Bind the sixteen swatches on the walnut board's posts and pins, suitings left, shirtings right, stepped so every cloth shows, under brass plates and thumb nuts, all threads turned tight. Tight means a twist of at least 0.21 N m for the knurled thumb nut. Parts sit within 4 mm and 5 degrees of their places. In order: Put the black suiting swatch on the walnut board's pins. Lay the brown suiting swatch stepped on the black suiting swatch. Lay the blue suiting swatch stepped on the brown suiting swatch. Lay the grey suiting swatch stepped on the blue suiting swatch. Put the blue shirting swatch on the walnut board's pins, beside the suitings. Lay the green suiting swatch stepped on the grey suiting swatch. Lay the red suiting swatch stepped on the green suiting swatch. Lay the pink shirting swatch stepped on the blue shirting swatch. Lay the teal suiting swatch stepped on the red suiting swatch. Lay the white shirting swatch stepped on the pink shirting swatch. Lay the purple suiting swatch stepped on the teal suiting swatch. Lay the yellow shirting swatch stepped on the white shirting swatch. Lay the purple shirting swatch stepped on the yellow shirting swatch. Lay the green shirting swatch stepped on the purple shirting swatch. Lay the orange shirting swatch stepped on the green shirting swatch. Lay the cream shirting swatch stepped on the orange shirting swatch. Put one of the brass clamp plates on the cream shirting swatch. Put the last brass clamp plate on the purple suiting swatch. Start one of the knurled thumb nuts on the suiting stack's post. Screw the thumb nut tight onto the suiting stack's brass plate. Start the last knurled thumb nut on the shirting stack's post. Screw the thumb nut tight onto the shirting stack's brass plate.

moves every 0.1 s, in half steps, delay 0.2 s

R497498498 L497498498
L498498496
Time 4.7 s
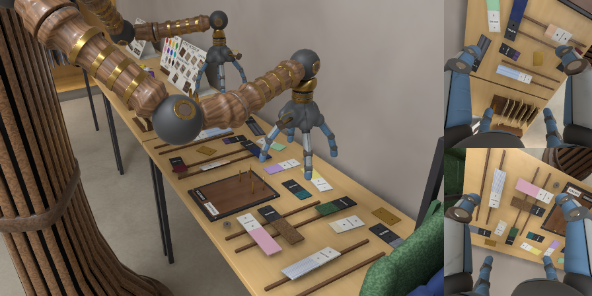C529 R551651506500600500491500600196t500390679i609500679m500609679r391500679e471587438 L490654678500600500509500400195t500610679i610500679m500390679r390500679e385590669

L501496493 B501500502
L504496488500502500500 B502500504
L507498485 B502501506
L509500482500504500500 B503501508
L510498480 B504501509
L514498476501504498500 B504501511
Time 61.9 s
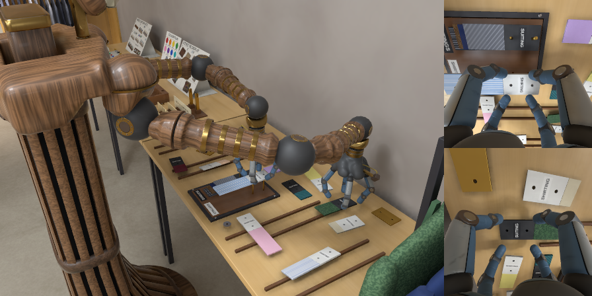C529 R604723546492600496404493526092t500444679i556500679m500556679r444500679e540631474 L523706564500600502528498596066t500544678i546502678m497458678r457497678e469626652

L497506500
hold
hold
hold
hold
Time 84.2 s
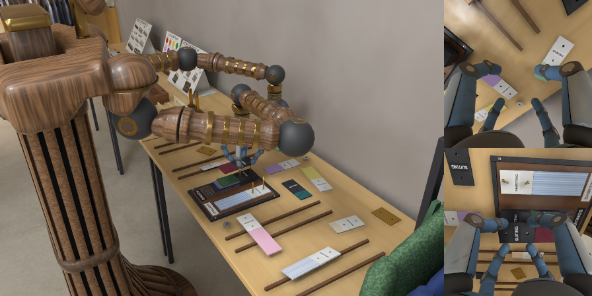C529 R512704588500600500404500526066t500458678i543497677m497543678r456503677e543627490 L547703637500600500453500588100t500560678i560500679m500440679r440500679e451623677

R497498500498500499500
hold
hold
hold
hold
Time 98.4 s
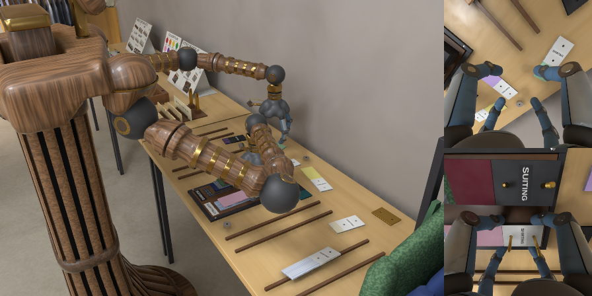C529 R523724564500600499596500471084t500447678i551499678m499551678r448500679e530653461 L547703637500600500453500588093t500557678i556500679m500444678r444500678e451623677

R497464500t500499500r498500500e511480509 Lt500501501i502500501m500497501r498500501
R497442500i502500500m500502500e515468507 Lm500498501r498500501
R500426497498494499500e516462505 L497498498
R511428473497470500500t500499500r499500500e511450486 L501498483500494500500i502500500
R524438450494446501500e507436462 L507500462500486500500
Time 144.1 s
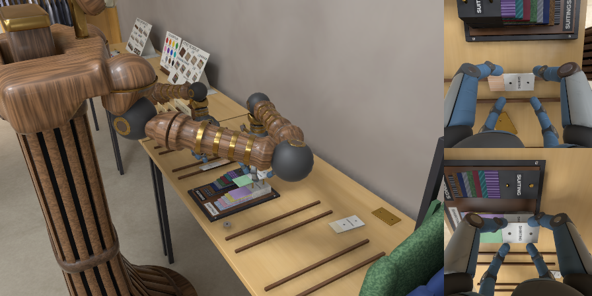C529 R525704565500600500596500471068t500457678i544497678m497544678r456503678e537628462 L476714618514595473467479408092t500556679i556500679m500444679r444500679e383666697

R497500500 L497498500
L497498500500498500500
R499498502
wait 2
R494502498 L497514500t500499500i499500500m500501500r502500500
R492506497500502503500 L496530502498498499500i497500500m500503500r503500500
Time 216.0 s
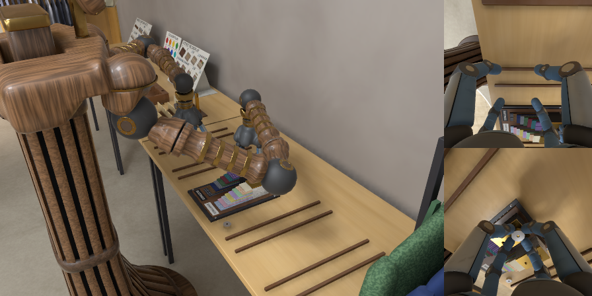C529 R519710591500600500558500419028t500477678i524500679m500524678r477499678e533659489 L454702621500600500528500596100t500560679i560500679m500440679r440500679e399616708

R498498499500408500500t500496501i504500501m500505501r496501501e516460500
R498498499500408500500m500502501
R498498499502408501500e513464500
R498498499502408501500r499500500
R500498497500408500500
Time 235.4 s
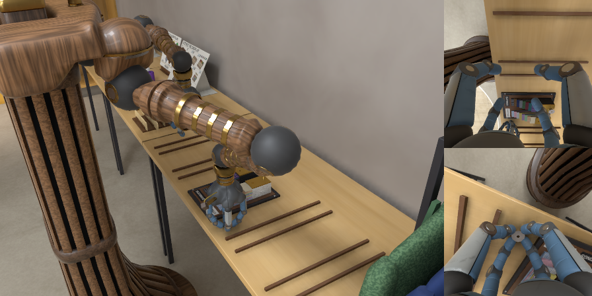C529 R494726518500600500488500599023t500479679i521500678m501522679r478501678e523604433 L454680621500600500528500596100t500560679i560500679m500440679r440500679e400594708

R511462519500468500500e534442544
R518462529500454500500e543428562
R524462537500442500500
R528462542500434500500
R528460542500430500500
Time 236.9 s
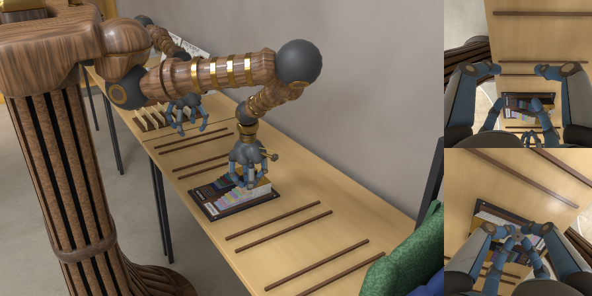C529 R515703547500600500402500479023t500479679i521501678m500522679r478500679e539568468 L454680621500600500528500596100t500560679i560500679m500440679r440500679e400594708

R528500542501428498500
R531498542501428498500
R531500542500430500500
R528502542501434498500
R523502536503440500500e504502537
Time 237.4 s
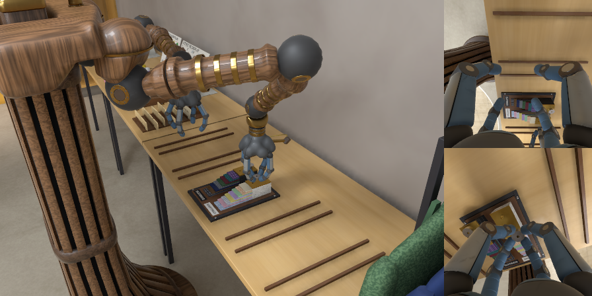C529 R524703559500600500439500421023t500479679i521501678m500522679r478500679e541568479 L454680621500600500528500596100t500560679i560500679m500440679r440500679e400594708

R519500528500450500500
R515498520501462498500
R512500514501472498500
R504500508i490500495r512499494
R499498502500496500500
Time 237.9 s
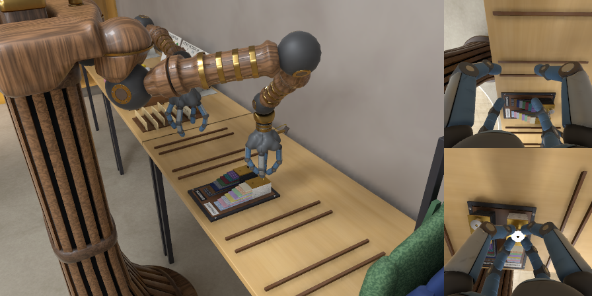C529 R530704568500600500480500402023t500479679i521501678m500522679r478500679e542567487 L454680621500600500528500596100t500560679i560500679m500440679r440500679e400594708

hold
hold
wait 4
R500498497
hold
hold
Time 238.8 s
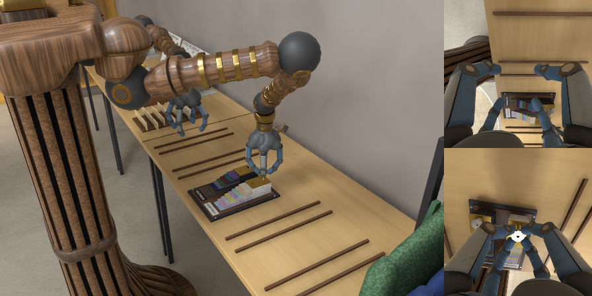C529 R531704569500600500487500401023t500479679i521500678m500522679r478500679e542568488 L454680621500600500528500596100t500560679i560500679m500440679r440500679e400594708

hold
R497502500
R497508500i490499495r513500493
R498510499
R498510499
R498508499
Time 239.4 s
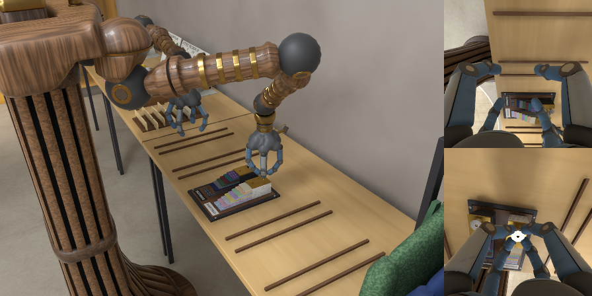C529 R531705569500600500487500401023t500479679i521500678m500522679r478500679e542569488 L454680621500600500528500596100t500560679i560500679m500440679r440500679e400594708

R497508500
R497506500
R498506499
R498508499i489500495r511499495
hold
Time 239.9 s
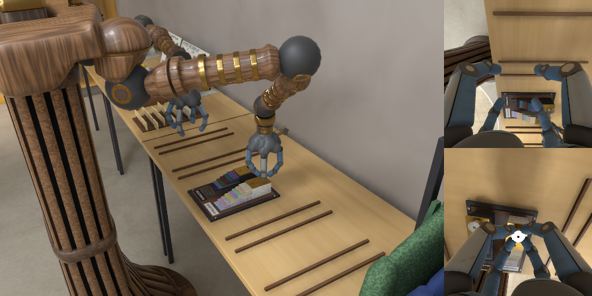C529 R531707569500600500487500401023t500480679i522500678m501522679r479501678e543571488 L454680621500600500528500596100t500560679i560500679m500440679r440500679e400594708

hold
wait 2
R496502499
R496500499
hold
R500498497
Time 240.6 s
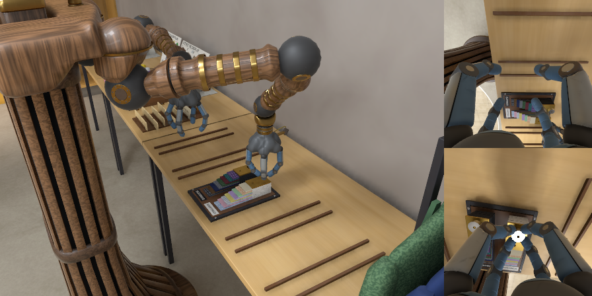C529 R531707569500600500487500401023t500480679i522500678m501522679r479501678e543571488 L454680621500600500528500596100t500560679i560500679m500440679r440500679e400594708

R501496496
R501496498e499498507
R500498503
R499498504
R498498503
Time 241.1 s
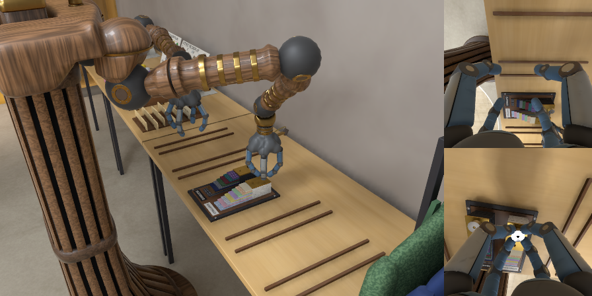C529 R531707569500600500487500401023t500479679i521500678m500522679r478500679e543570489 L454680621500600500528500596100t500560679i560500679m500440679r440500679e400594708

R498498503
R496498502
R494498501
R494498498t500508496i489501494r512498494
R495498496
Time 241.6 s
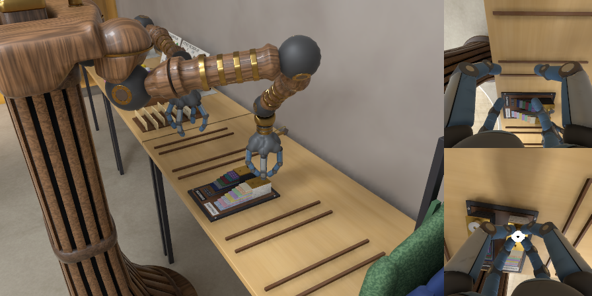C529 R531707569500600500487500401023t500479679i521500678m500522679r478501678e543570489 L454680621500600500528500596100t500560679i560500679m500440679r440500679e400594708

R498498496
hold
R498502499
R500506500
hold
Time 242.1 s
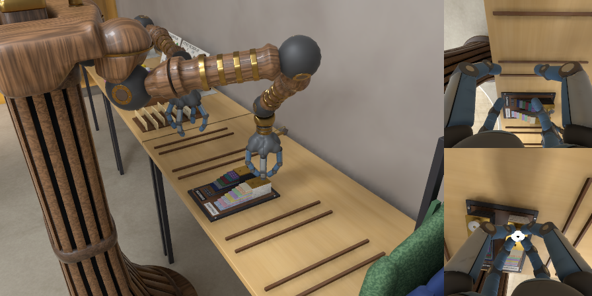C529 R530707569500600500487500401023t500479679i521500678m500522679r478500678e543570489 L454680621500600500528500596100t500560679i560500679m500440679r440500679e400594708

hold
hold
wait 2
R498500499t499512494i484500492m499481490r517499491
R498504499t499513494i483500491m499479489r519499490
R498506499t499513493
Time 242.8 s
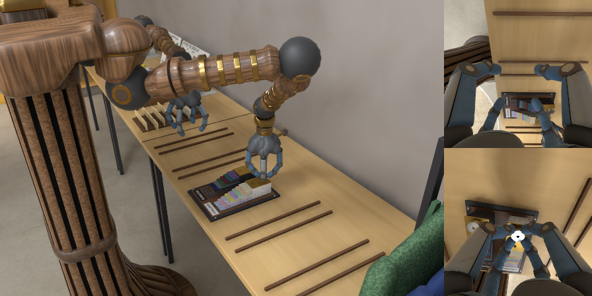C529 R531708569500600500487500401023t500479679i521500678m500522679r478500678e543571489 L454680621500600500528500596100t500560679i560500679m500440679r440500679e400594708

R498504499500502500500t499514493
R498500499500516500500t499514493
R500500500500534500500t499513493e502506501
R500500500500558500500t499513493m498480489
R498500499500578500500e502514491
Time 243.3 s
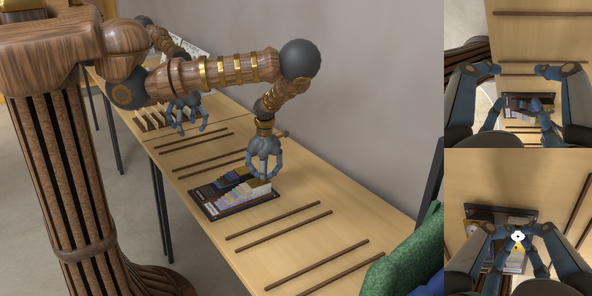C529 R531709569500600500478500402022t500479679i521500678m501521679r479500678e543572489 L454680621500600500528500596100t500560679i560500679m500440679r440500679e400594708

R498500499500588500500
R500500500500590500500e502518491
R498500499500588500500
R500500497498588499500e502518491
R500500497498590499500
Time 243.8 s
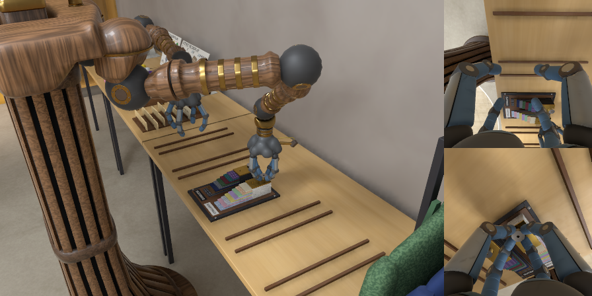C529 R531709569500600500416500446022t500480679i521500678m501521679r479501678e543575486 L454680621500600500528500596100t500560679i560500679m500440679r440500679e400594708

R498500499500590500500e501518496
R498500499500588500500t499513493i483501490
R498500499500588500500
R498500499500588500500e500522490
R498500499498588499500
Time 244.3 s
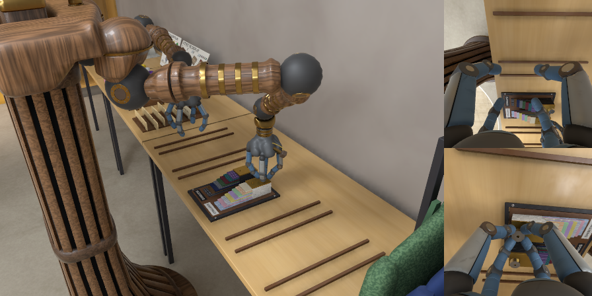C529 R531709569500600500404500529022t500480679i521500678m501521679r479501678e543580483 L454680621500600500528500596100t500560679i560500679m500440679r440500679e400594708

R498498499498590499500
R498500499500590500500e500522487
R498500499500588500500
R498500499500588500500e499526492
R498498499500590500500
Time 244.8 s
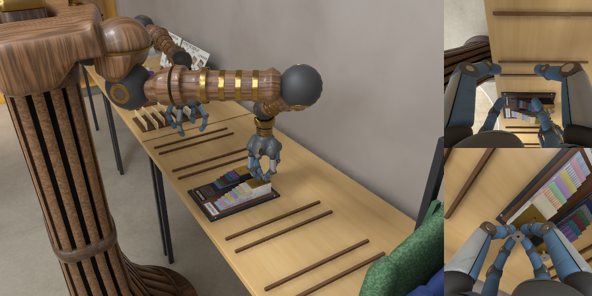C529 R531709569500600500460500592022t500480679i521500678m501521679r479501678e543586480 L454680621500600500528500596100t500560679i560500679m500440679r440500679e400593708

R498498499500590500500e498526493
R498500499500588500500i482502491m497479489r518497490
R498498499500588500500e497526490
R498498499500588500500
R498500499500588500500
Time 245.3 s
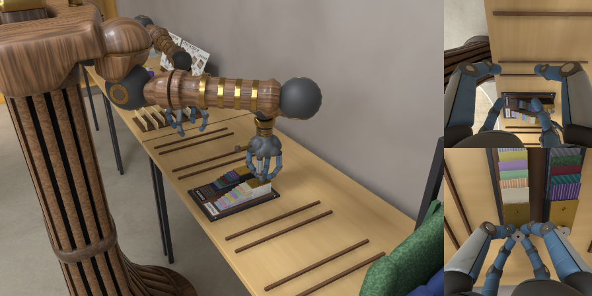C529 R531709569500600500544501590022t500480679i521500678m501521679r479500678e542593476 L454680621500600500528500596100t500560679i560500679m500440679r440500679e400594708

R498500499500590500500e495532493
R498500499498590499500
R498500499498588499500e495532493
R498498499500588500500e495528491
R498500499501588498500
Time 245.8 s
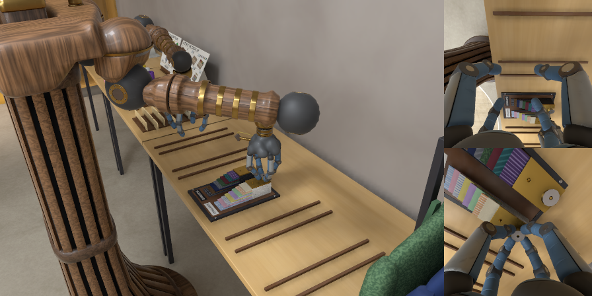C529 R531709569499600500594501533022t500479679i521500678m500521679r479500678e541601472 L454680621500600500528500596100t500560679i560500679m500440679r440500679e400594708

R497500500501588498500e492536491
R497498500500590500500
R497500500500590500500e491538493
R497500500500588500500
R500498500500582500500e491532495
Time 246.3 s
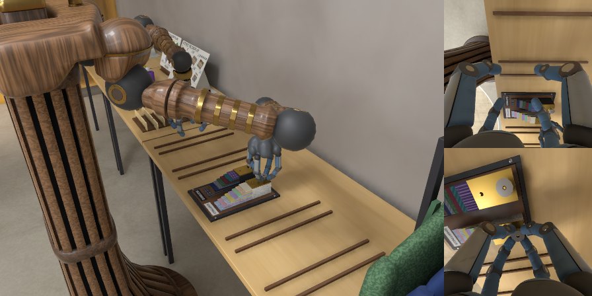C529 R531709569499600500582501442022t500479679i521500678m500521679r479500678e539610469 L454680621500600500528500596100t500560679i560500679m500440679r440500679e400594708

R500498500500550500500
R497500500500516500500
hold
hold
R497500500500498500500t500507497i491500496m499489495r510500496
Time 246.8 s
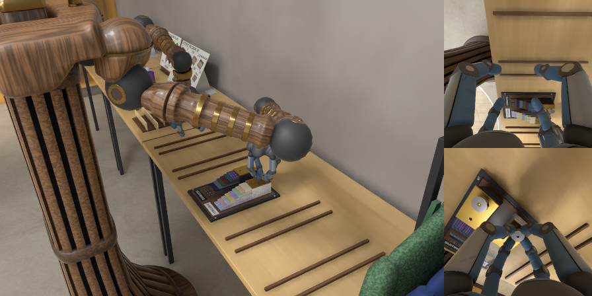C529 R531709569499600500545501411022t500479679i521500678m500521679r479499678e537616467 L454680621500600500528500596100t500560679i560500679m500440679r440500679e400594708

R498500499500494500500t500501500i499500500m500499500r501500500
R498500499500490500500t500499500i501500500m500501500r499500500
R498500499500484500500t500499499i502500499m500501499r499500499
R498500499500454500500t500498499i502500499m500502499r498500499e509478512
R498500499501422498500t500497500i503500500m500502500r498500500
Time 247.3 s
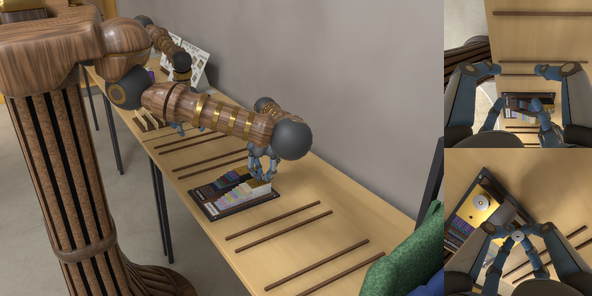C529 R531709569499600500551501414026t500478680i522501679m499523680r477499679e537616467 L454680621500600500528500596100t500560679i560500679m500440679r440500679e400594708

R498498499501410498500t500492500i508499500m501508500r492500500
R498498499500408500500i506499501m501506500r492501500e512462517
R498498499500408500500t500496500r496501500
R498498499500408500500m500501500e509466517
R498498499500408500500t500501500
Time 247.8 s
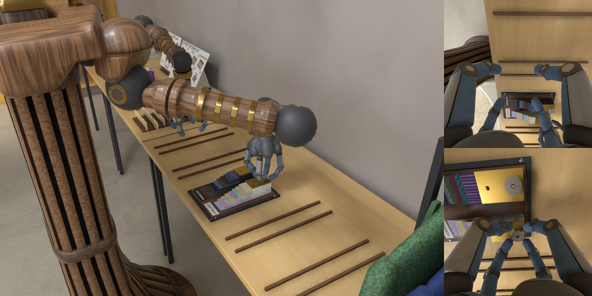C529 R531709569500600500596500473040t500470679i529500679m500530679r469500679e539608469 L454680621500600500528500596100t500560679i560500679m500440679r440500679e400594708

R498498499500408500500r501500500e508468519
R497498500500408500500
R498496499500408500500e506470518
R498498499499410502500
R498498499500410500500e505474517
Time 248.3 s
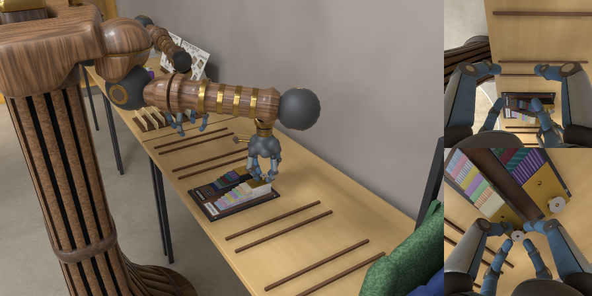C529 R531709569500600500581500558040t500470679i530500679m500530679r470500679e541598473 L454680621500600500528500596100t500560679i560500679m500440679r440500679e400594708

R498498499500408500500
R498498499500408500500e504476518
R497498500500408500500
R498498499500408500500
R498498499500408500500e502478520
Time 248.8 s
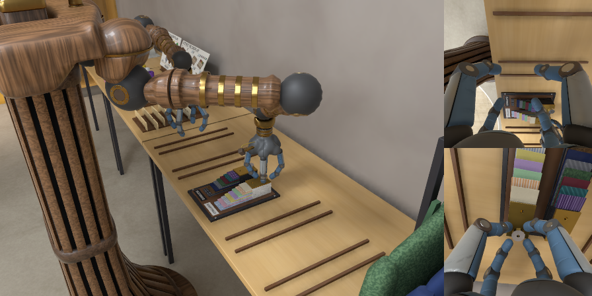C529 R531709569500600500506500600040t500470679i530500679m500530679r470500679e543590477 L454680621500600500528500596100t500560679i560500679m500440679r440500679e400594708

R498498499500410500500
R498498499500410500500e502480514
R498498499500408500500
R497498500500408500500e501482521
R497498498500408500500
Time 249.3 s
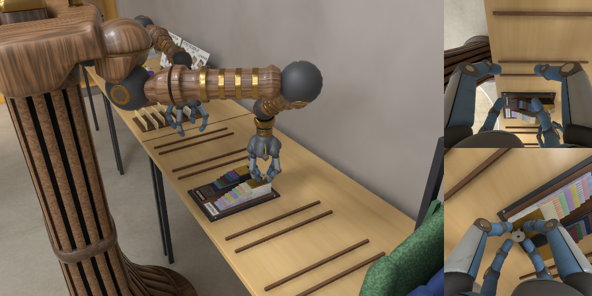C529 R531709569500600500432500573040t500470679i530500679m500530679r470500679e543584481 L454680621500600500528500596100t500560679i560500679m500440679r440500679e400594708

R498498499500408500500e501482518
R498498499500408500500
R498498499500408500500e500486516
R498498499500410500500
R498498499500410500500e500486513
